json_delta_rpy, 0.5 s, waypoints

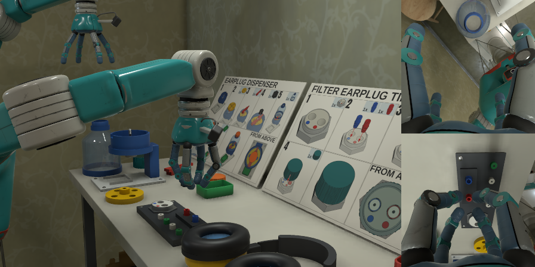R 373 -553 101, -1 0 -100, -54 84 1, 22, tips 0 -18 123, 17 0 123, 0 17 123, -17 0 123. L 419 2 327, 0 0 -100, 0 -100 0, 126, tips 0 73 123, 73 0 123, 0 -73 123, -73 0 123. Base. Camera -120 -1205 341, 61 78 -18, 79 -62 -1

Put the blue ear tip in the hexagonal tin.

{"right": {"position": {"x": -2.6, "y": -4.3, "z": -16.6}, "rotation": {"roll": -0.3, "pitch": -0.4, "yaw": 0.5}, "grip": 0.18, "thumb": {"thumb_x": 0.0, "thumb_y": 0.2, "thumb_z": -0.2}, "index": {"index_x": 0.7, "index_y": 0.0, "index_z": 0.4}, "middle": {"middle_x": 0.0, "middle_y": 0.5, "middle_z": 0.4}, "ring": {"ring_x": -0.5, "ring_y": 0.0, "ring_z": 0.4}}, "left": {"position": {"x": -0.1, "y": 0.0, "z": 0.1}}, "base": {"forward": -0.3, "left": 0.0, "turn_left": 0.0}}
